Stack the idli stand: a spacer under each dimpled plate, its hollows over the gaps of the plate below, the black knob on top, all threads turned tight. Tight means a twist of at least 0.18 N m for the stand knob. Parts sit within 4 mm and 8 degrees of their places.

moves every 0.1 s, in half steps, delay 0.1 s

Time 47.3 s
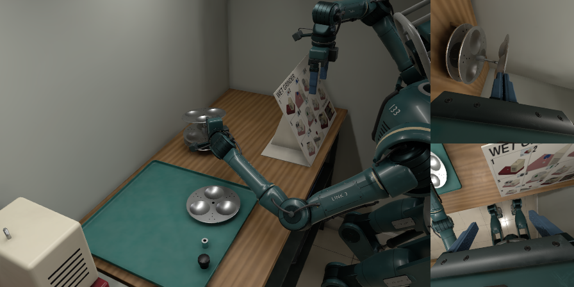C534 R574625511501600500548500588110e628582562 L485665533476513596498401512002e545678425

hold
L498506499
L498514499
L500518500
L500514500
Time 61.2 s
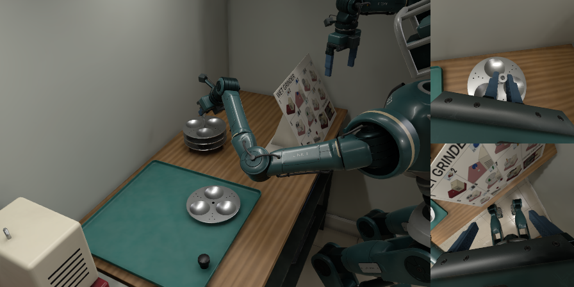C534 R599625538500600500580500560110e669582562 L479666552457571555578500562017e522658456

L499526502
L500536500
L500542500
L500536500
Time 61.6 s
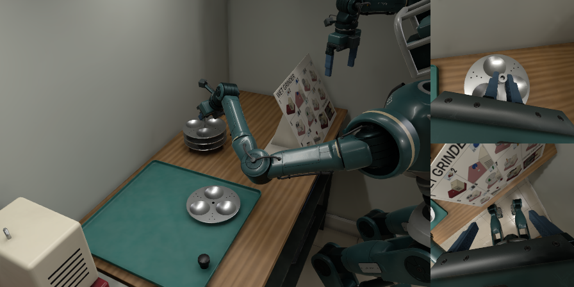C534 R599625538500600500580500560110e669582562 L479672553456571555578500562017e522661455

L500522500500500500521
L501510498
hold
hold
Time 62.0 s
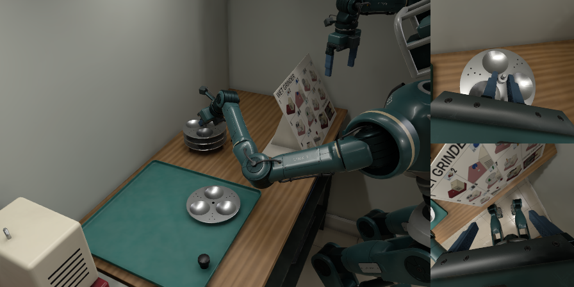C534 R599625538500600500580500560110e669582562 L479678553456571555578500562025e523663454

hold
hold
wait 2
L507488492
L516474478500500500534
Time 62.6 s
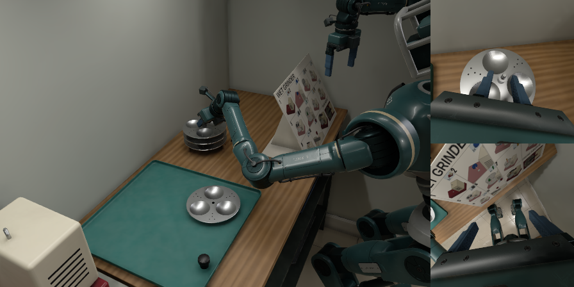C534 R599625538500600500580500560110e669582562 L479678553456571555578500562038e523663454

L524458453501500496500
L527452433504500489500
L515466412507498479500
L505484398512498470500
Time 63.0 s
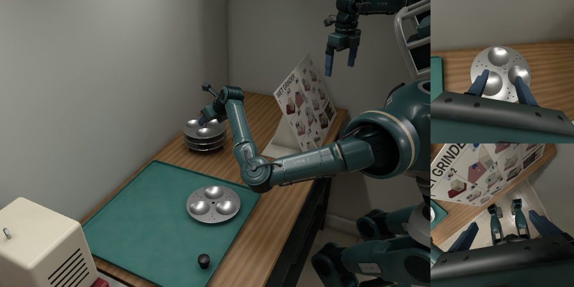C534 R599625538500600500580500560110e669582562 L483670543459572556578497562061e521661445

L499496392514500467500
L497500391514500465500
L496502393514498465500
L496504395514498465500
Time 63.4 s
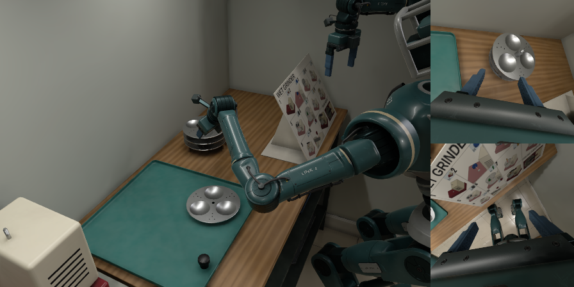C534 R599625538500600499580500560110e669582562 L484668520475574563574472561072e522657421

L496504406511500468500
L498504419510500472500
L501506424509500474500e533374440
L499506417512500472500e536384457
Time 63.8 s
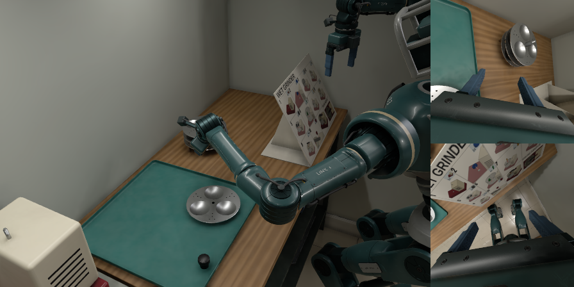C534 R599625538500600499580500560110e669582562 L483669500493572569564450558072e529640400

L493506404513498468500e534426467
L493512398514498467500e531462472
L495514397514498467500
L497516398514498467500
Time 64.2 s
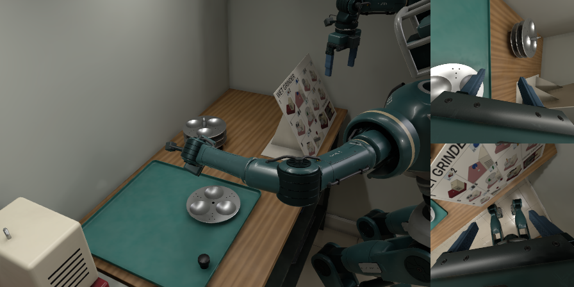C534 R599625538500600500580500560110e669582562 L482671476509563577548430553072e537621391

L497518398514500467500
L496520399514500465500
L498522402514500467500
L496526412512500470500
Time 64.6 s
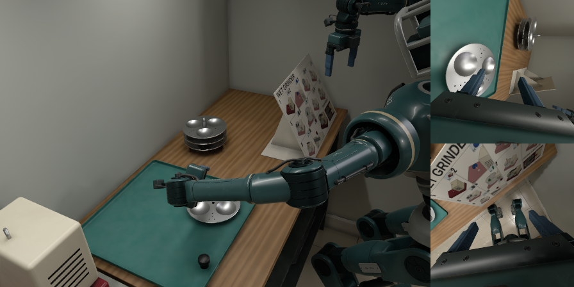C534 R599625538500600500580500560110e669582562 L481674456521552583530416545072e538623390

L498530425509500474500
L500530456504500482500
L502526482501500492500
L501516496
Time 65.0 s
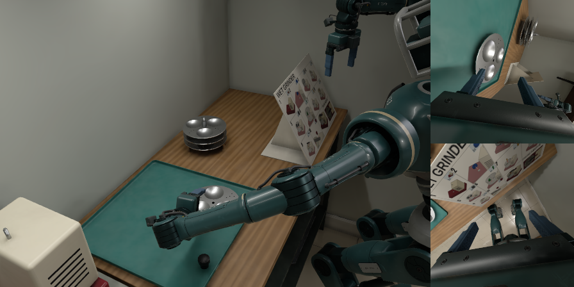C534 R599625538500600500580500560110e669582562 L480680440529541586514409539072e534631393

L500506500
hold
hold
hold
hold
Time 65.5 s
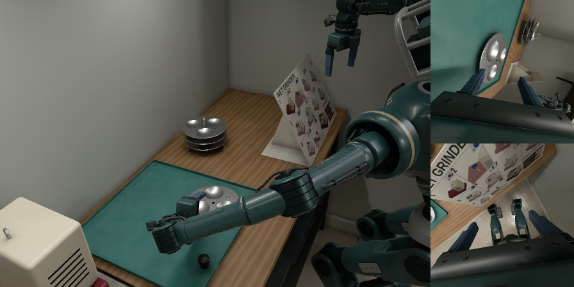C534 R599625538500600500580500560110e669582562 L480682440529541586513409539072e534631393

hold
L502514505503502499500
L504528512
L505536516
L506534519
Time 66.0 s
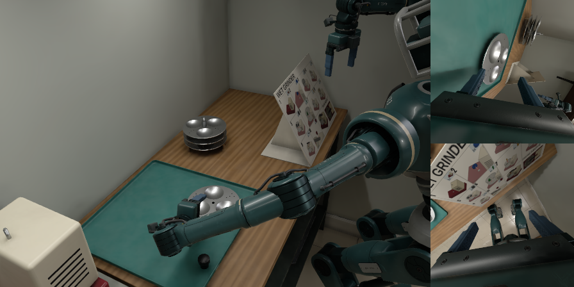C534 R599625538500600500580500560110e669582562 L481686441530540586513408538072e533633394

L507526517
L504516514
L504508512
L506502515
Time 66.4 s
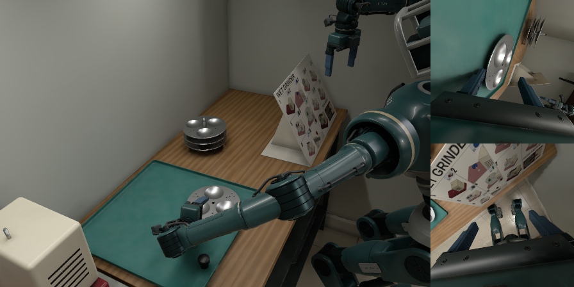C534 R599625538500600500580500560110e669582562 L482691445530540586513408538072e532635395

L504502512
L503502510
L502502507
hold
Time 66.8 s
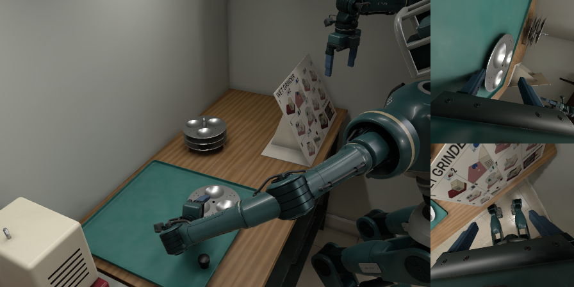C534 R599625538500600500580500560110e669582562 L483691447530540586513409538072e533634395

hold
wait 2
L500500500500500500460
L500500500500500500460
L500500500500500500460
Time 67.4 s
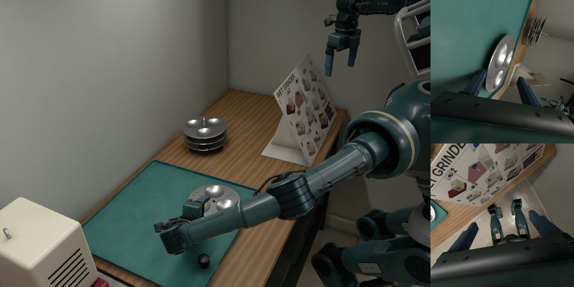C534 R599625538500600500580500560110e669582562 L483691447530541586513409538062e533634395

L500500500500500500460
L500500500500500500460
L500500500500500500460
hold
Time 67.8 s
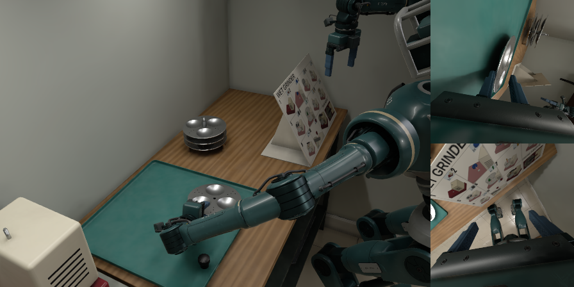C534 R599625538500600500580500560110e669582562 L483691447530541586513409538026e533634395

hold
hold
hold
hold
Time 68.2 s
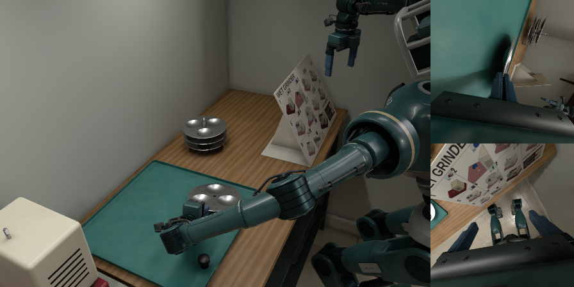C534 R599625538500600500580500560110e669582562 L483691448530540586513409538003e533634395

hold
L500492500
L500474500
L500448506500500500500
L499422516502500501500
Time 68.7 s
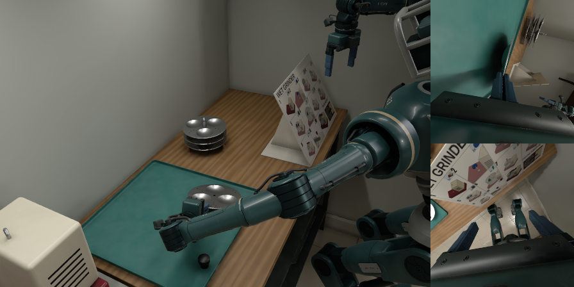C534 R599625538500600500580500560110e669582562 L483687448530540586513408538002e533633394

L497408535504498499500
L496408556507498498500
L494416572511498498500
L492428584514498496500
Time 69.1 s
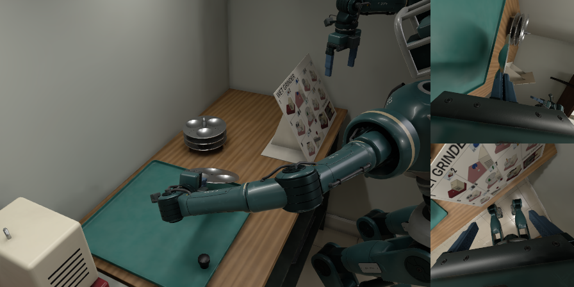C534 R599625538500600500580500560110e669582562 L482668457529538588512407536002e536626392

L491438594514496496500
L491448600514496496500
L492458603515496494500
L491468607515496494500
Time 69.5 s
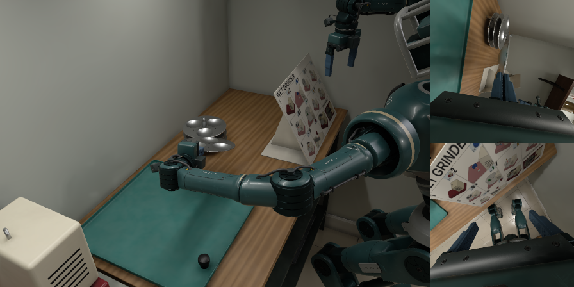C534 R599625538500600500580500560110e669582562 L481655478528528592509404527002e533631394

L490480609514496496500
L490492609514496496500
L488504608516494497500
L489514606516494497500e476552570
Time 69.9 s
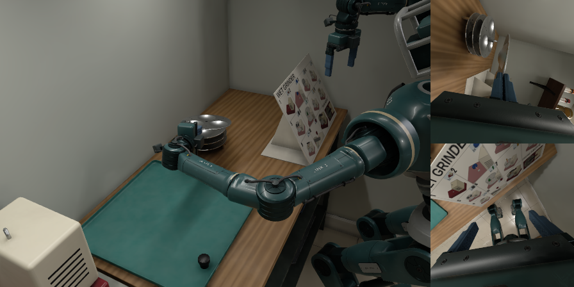C534 R599625538500600500580500560110e669582562 L479652502526518595505402517002e526644405

L490526604514496496500e480546576
L490534602514496496500
L492544590512496496500
L495552570510498497500
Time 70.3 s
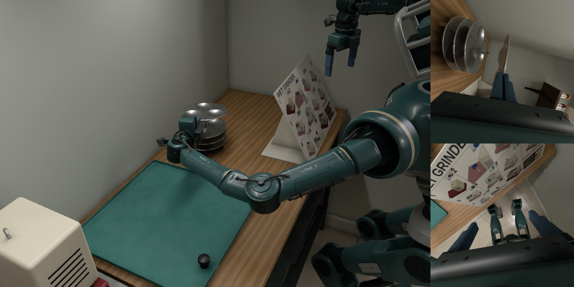C534 R599625538500600500580500560110e669582562 L476657525524507597502400507002e522655422

L497548546
L497536520502498501500
L499520504
hold
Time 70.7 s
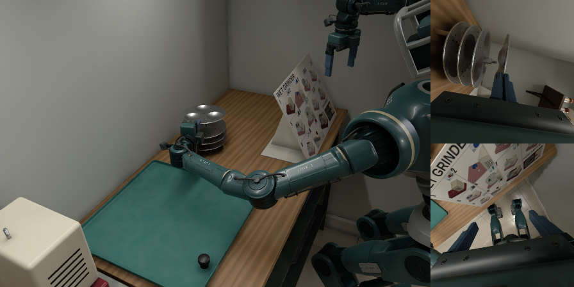C534 R599625538500600500580500560110e669582562 L476666533523504597501400504002e522662433

L500502500
hold
hold
L500500500503500499500
hold
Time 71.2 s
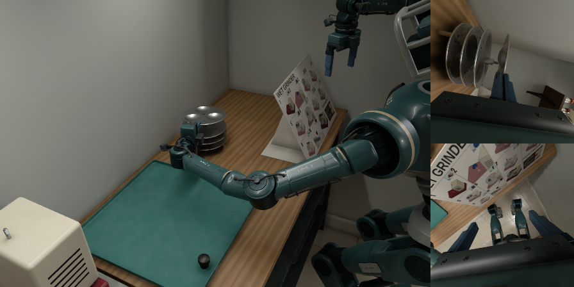C534 R599625538500600500580500560110e669582562 L476667533523504597502400504002e522662433

hold
hold
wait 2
L500496500
hold
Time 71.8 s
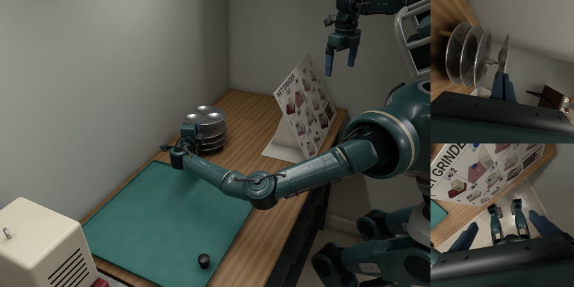C534 R599625538500600500580500560110e669582562 L476667533523503597501400503002e522662433

hold
hold
L501508498500502500500
L499516497
